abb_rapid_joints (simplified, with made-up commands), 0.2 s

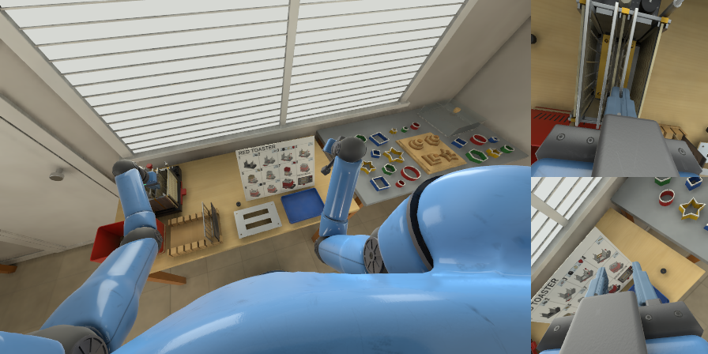R joints 26 9 132 0 -97 16, 509 -422 371, 62 -29 -73, -59 -78 -19, 40. L joints 16 36 60 4 -81 -17, 678 372 170, 26 0 -96, -1 -100 0, 3. Torso joints 800. Base. Camera 98 -20 914, 54 -15 -83, -27 -96 0
T_ROB_R: MoveAbsJ [25.6,9.0,131.5,0.1,-97.3,15.7], v10, fine, tool0;
T_ROB_R: g_MoveTo 40.3;
T_ROB_L: MoveAbsJ [16.2,35.9,59.6,4.4,-80.9,-16.7], v10, fine, tool0;
T_ROB_L: g_MoveTo 3.3;
Set_torso [800.2];
Set_base [0.0,0.0,0.0];

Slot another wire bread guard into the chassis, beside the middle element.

T_ROB_R: MoveAbsJ [25.5,9.1,131.4,0.0,-97.3,15.7], v10, fine, tool0;
T_ROB_L: MoveAbsJ [16.2,35.9,59.2,4.4,-80.5,-16.7], v10, fine, tool0;
T_ROB_L: g_MoveTo 13.3;
